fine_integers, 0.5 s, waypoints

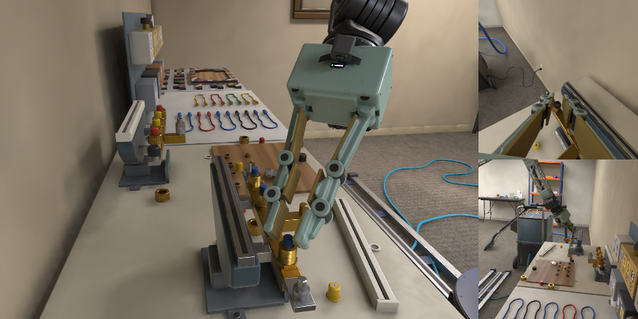R 1001 334 156, 47 57 -67, 77 -64 -1, 24. Base. Camera 1117 659 379, -15 -91 -39, -99 16 1
100128,33371,15604,-23469,-10965,-10376,2389,0,0,0

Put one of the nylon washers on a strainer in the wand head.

99908,32860,17306,-23677,-10909,-10527,3295,4,-17,2
